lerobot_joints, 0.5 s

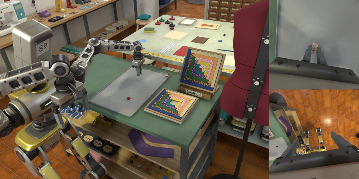R joints 150 17 -119 79 -35 98 -130, 394 -86 369, 0 0 -100, 0 -100 0, 110. L joints 69 118 -88 72 104 -78 -37, 116 714 53, 0 0 -100, 18 -98 0, 19. Torso joints 321. Base. Camera 1002 -487 927, -51 65 -56, 82 57 -8
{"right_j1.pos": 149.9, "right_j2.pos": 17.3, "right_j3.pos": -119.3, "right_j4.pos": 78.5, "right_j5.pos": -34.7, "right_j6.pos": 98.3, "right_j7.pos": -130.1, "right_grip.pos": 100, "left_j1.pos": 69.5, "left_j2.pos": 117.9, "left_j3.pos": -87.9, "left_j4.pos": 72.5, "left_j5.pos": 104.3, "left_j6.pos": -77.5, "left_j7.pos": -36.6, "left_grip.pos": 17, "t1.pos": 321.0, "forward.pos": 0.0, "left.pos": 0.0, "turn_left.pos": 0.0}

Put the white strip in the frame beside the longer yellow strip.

{"right_j1.pos": 149.9, "right_j2.pos": 17.4, "right_j3.pos": -119.3, "right_j4.pos": 78.6, "right_j5.pos": -34.7, "right_j6.pos": 98.3, "right_j7.pos": -130.1, "right_grip.pos": 100, "left_j1.pos": 64.7, "left_j2.pos": 111.4, "left_j3.pos": -73.1, "left_j4.pos": 79.1, "left_j5.pos": 100.1, "left_j6.pos": -85.2, "left_j7.pos": -23.8, "left_grip.pos": 0, "t1.pos": 321.0, "forward.pos": 0.0, "left.pos": 0.0, "turn_left.pos": 0.0}
